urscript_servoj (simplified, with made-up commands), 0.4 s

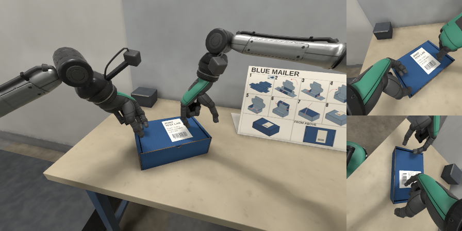R joints 137 41 -110 89 116 -81 -24, 550 -169 140, -15 -40 -90, 34 84 -43, 50, tips 15 3 124, 15 91 125, 6 44 74, -10 41 66, -22 39 59. L joints 95 37 -62 104 75 -81 69, 551 13 127, -25 -42 -87, -97 8 24, 40, tips 15 -19 124, 24 -75 125, 6 -75 126, -10 -41 66, -22 -39 59. Torso joints 127. Base. Camera 224 -16 379, 83 -16 -53, -16 -99 5
right: servoj([2.3976, 0.7177, -1.9184, 1.5534, 2.0321, -1.4075, -0.4254])
right: rq_move(123)
right: set_thumb([0.015, 0.003, 0.124])
right: set_index([0.015, 0.091, 0.125])
right: set_middle([0.006, 0.044, 0.074])
right: set_ring([-0.010, 0.041, 0.066])
right: set_little([-0.022, 0.039, 0.059])
left: servoj([1.6586, 0.6488, -1.0774, 1.8214, 1.3163, -1.4183, 1.2102])
left: rq_move(147)
left: set_thumb([0.015, -0.019, 0.124])
left: set_index([0.024, -0.075, 0.125])
left: set_middle([0.006, -0.075, 0.126])
left: set_ring([-0.010, -0.041, 0.066])
left: set_little([-0.022, -0.039, 0.059])
set_torso([0.127])
set_base([0.000, 0.000, 0.0000])

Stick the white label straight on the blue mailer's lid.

right: servoj([2.4753, 0.8257, -1.9218, 1.4758, 2.0586, -1.5539, -0.5760])
right: rq_move(104)
right: set_thumb([0.015, -0.002, 0.124])
right: set_index([0.015, 0.095, 0.125])
right: set_ring([-0.010, 0.041, 0.065])
right: set_little([-0.021, 0.039, 0.059])
left: servoj([1.6965, 0.7854, -0.9798, 1.9707, 1.4436, -1.5114, 1.2371])
left: rq_move(62)
left: set_thumb([0.015, -0.003, 0.124])
left: set_index([0.024, -0.090, 0.125])
left: set_middle([0.006, -0.090, 0.126])
left: set_ring([-0.010, -0.040, 0.066])
left: set_little([-0.021, -0.039, 0.059])
set_torso([0.125])
set_base([0.000, 0.000, 0.0004])
